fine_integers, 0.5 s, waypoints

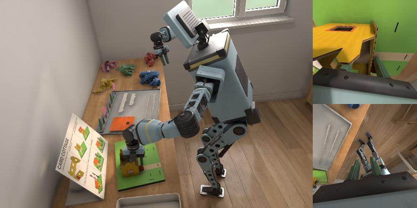R 423 -216 242, -34 16 -93, -45 -89 0, 30. L 367 631 33, -6 23 -97, -96 -28 0, 55. Base. Camera -99 1396 1036, 30 -77 -57, -95 -30 -10
42258,-21607,24191,-29221,6993,5677,3039,36700,63113,3272,-23850,17847,2891,5452,0,0,0

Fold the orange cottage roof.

42232,-21597,24205,-29222,6993,5674,3039,37313,62140,4348,-25324,17653,984,5452,-6,4,1
